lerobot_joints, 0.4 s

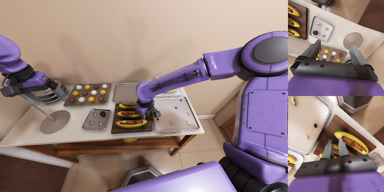R joints 137 22 44 117 -39 -64 48, 413 -87 89, 1 1 -100, -58 82 0, 20. L joints 168 16 0 98 7 -84 27, 480 320 265, 0 0 -100, 0 100 0, 94. Torso joints 676. Base. Camera 127 -17 590, 65 -15 -74, -22 -98 0
{"right_j1.pos": 136.6, "right_j2.pos": 22.2, "right_j3.pos": 44.3, "right_j4.pos": 117.5, "right_j5.pos": -39.0, "right_j6.pos": -63.6, "right_j7.pos": 48.3, "right_grip.pos": 21, "left_j1.pos": 168.4, "left_j2.pos": 16.5, "left_j3.pos": 0.5, "left_j4.pos": 98.3, "left_j5.pos": 7.0, "left_j6.pos": -83.8, "left_j7.pos": 27.1, "left_grip.pos": 100, "t1.pos": 676.3, "forward.pos": 0.0, "left.pos": 0.0, "turn_left.pos": 0.0}

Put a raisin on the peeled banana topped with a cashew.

{"right_j1.pos": 140.6, "right_j2.pos": 26.9, "right_j3.pos": 27.1, "right_j4.pos": 123.2, "right_j5.pos": -46.1, "right_j6.pos": -51.3, "right_j7.pos": 68.2, "right_grip.pos": 21, "left_j1.pos": 168.4, "left_j2.pos": 16.5, "left_j3.pos": 0.4, "left_j4.pos": 98.3, "left_j5.pos": 6.9, "left_j6.pos": -83.7, "left_j7.pos": 27.0, "left_grip.pos": 100, "t1.pos": 676.4, "forward.pos": -0.2, "left.pos": 0.0, "turn_left.pos": 0.0}
